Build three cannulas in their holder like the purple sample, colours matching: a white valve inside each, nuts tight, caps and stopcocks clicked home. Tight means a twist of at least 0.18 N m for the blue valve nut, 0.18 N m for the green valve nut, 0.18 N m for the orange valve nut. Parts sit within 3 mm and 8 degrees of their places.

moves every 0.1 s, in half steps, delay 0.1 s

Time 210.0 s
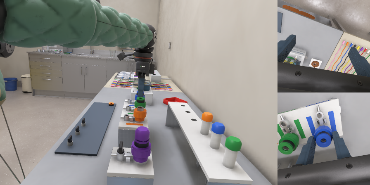C515 R504547411500600500500500600036e443491299 L423496543500600500487500599110e310443601

R498470498
R498474498
R498486498
hold
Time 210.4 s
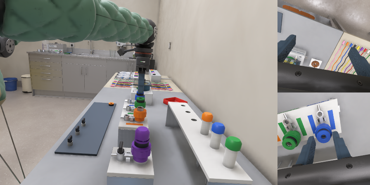C515 R504542411500600500500500600036e443490299 L423496543500600500487500599110e310443602

hold
R498498498500500500479
R498498498
hold
hold
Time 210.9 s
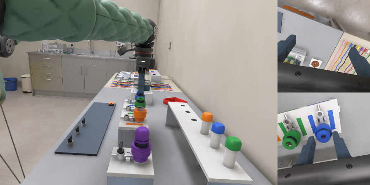C515 R504542411500600500500500600033e443490299 L423496543500600500487500599110e310443601

hold
R498502496
R498508496
R498510498
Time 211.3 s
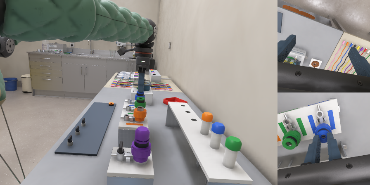C515 R504543410500600500500500600015e443490299 L423496543500600500487500599110e310443602

R500510498
R500514498
R500520498
R498522498
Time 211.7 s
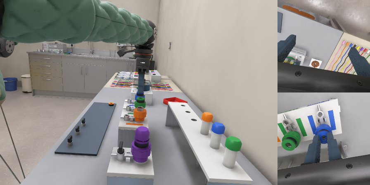C515 R504544410500600500500500600015e443491299 L423496543500600500487500599110e311443601

R498528498
R500532498
R500538498
R500542498
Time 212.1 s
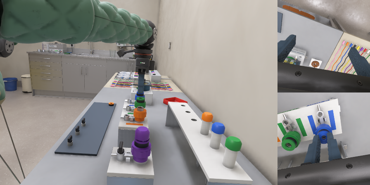C515 R504544410501600500500500600015e443491299 L423496543500600500487500599110e311443601

R500500498
L502498498
hold
hold
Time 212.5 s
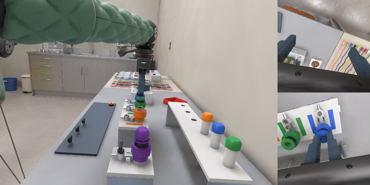C515 R504544411500600500500500600015e443491300 L424497543500600500487500599110e311443601

hold
hold
hold
R498498498
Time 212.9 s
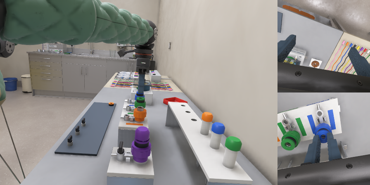C515 R504544411500600500500500600015e443491299 L423496543500600500487500599110e310443601

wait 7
R498498498500500500528
hold
hold
hold
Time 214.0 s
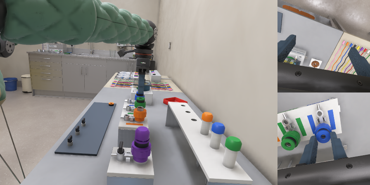C515 R504544411500600500500500600043e443491299 L423496543500600500487500599110e310443602

hold
R494484503
R489472509
R477474530
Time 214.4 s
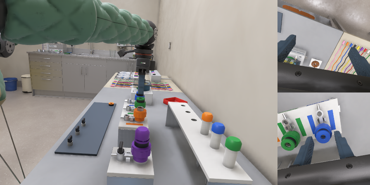C515 R503542411500600500500500600043e443490300 L423496543500600500487500599110e310443602

R462492553
R450512575
R449526581e529510560
R447534581e530512564
